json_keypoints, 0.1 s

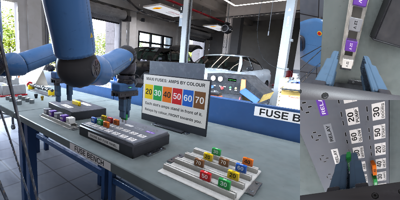R 444 -22 965, 0 -1 -100, -100 -3 0, 8. L 365 306 984, 0 0 -100, 100 3 0, 44. Base. Camera -115 -656 1176, 73 66 -18, 68 -73 5
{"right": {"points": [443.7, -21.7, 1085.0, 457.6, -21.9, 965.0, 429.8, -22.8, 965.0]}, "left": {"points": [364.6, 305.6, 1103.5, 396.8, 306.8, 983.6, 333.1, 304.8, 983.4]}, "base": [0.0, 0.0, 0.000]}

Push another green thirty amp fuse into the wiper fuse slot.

{"right": {"points": [444.8, -14.8, 1071.7, 455.1, -14.5, 951.8, 435.1, -15.2, 951.7]}, "left": {"points": [364.2, 305.2, 1103.9, 396.4, 306.4, 984.1, 332.7, 304.4, 983.8]}}
